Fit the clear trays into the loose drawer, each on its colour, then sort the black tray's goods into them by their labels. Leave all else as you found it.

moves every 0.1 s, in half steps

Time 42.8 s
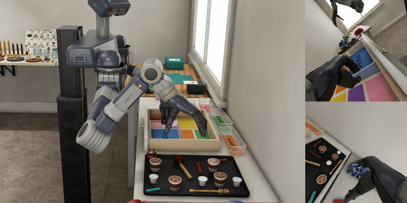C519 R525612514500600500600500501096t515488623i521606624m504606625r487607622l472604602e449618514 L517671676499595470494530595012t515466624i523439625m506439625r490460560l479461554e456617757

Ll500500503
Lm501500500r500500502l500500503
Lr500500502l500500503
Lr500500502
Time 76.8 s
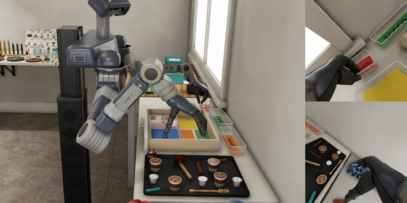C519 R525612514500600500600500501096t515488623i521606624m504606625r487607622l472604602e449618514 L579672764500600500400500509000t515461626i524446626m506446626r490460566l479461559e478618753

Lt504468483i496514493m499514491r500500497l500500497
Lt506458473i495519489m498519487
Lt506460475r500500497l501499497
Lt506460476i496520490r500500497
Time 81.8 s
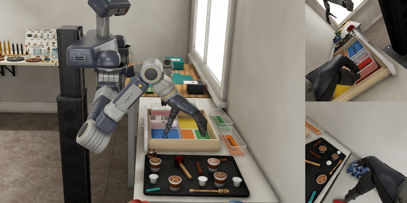C519 R525612514500600500600500501096t515488623i521606624m504606625r487607622l472604602e449618514 L519660714499599488503512599000t515458624i523446625m506447625r490458556l478459551e450627752

L500516500e500500500
Lt506461477m498519488r500499500
L498500501
hold
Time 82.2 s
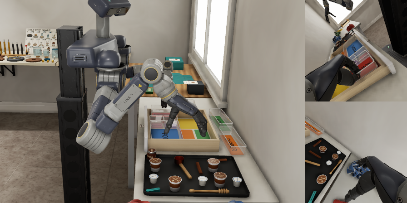C519 R525612514500600500600500501096t515488623i521606624m504606625r487607622l472604602e449618514 L519662714499599488503512599000t515458624i523446625m506447625r490457556l478458551e450627752

hold
L498498500
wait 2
L494504500
L489510501
L487514501
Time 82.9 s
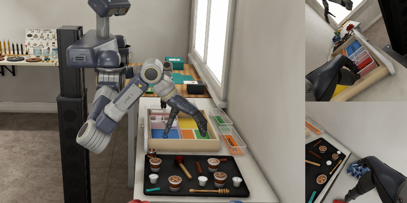C519 R525612514500600500600500501096t515488623i521606624m504606625r487607622l472604602e449618514 L518663714499599488503512599000t515458624i523446625m506447625r490457556l478458551e449627752

L489512501
L494506500500500502500
L496502499
hold
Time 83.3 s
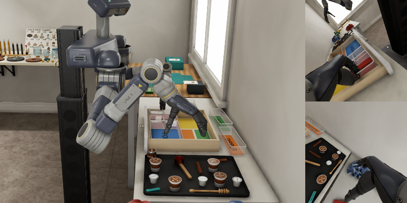C519 R525612514500600500600500501096t515488623i521606624m504606625r487607622l472604602e449618514 L517665714498599488503513599000t515458624i523446625m506447625r490457556l478458551e448628751

L496500501
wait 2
Lt502479491i498511495m499510495
Lt501500500i500501500m500501500
Lt500501500i500499500m500499500
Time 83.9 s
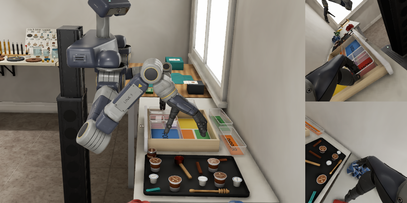C519 R525612514500600500600500501096t515488623i521606624m504606625r487607622l472604602e449618514 L517665714498599487503513599000t515459624i523445626m506445626r490457556l478458551e447628751

Lt500502500i500498500m500498500
Lt500503499i500497499m500497499
Lt501509499i500493499m500493499r500501502l500501501
Lt501511500i500493499m500493499r500502504l500501504
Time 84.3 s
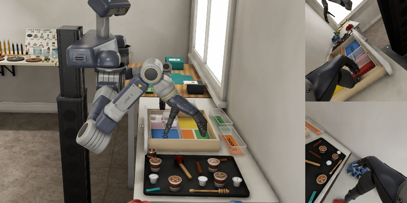C519 R525612514500600500600500501096t515488623i521606624m504606625r487607622l472604602e449618514 L516665714498599488503513599010t515464623i523439625m506439625r490458557l478459552e447628751

Lt501510501i501497500m500497500r500501503l500501503
Lt500508502m500500501r500501506l501502503
Li501502501l501502503
Lr500501505l501501503
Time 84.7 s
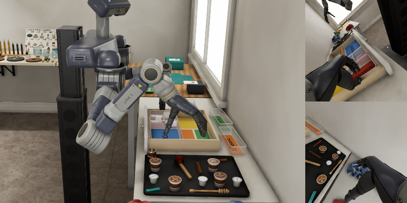C519 R525612514500600500600500501096t515488623i521606624m504606625r487607622l472604602e449618514 L516664714498599487503513599016t515469624i524438626m506438625r490460564l479461557e447628751

Lr500500502
Lr500500502l500500502
L503494505
L508476508502500499500
L529470518t500503501i500497500m500497500l500499501
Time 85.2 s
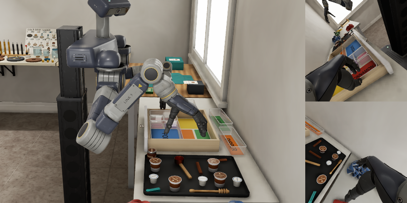C519 R525612514500600500600500501096t515488623i521606624m504606625r487607622l472604602e449618514 L517663714498599488503512599019t515472625i524438626m506438625r490460566l479462559e449627752

L560482534504498499500t500499500
L579494545509496498500e572466518
L587498549511496499500e577462515
L587500549509498498500e579464508
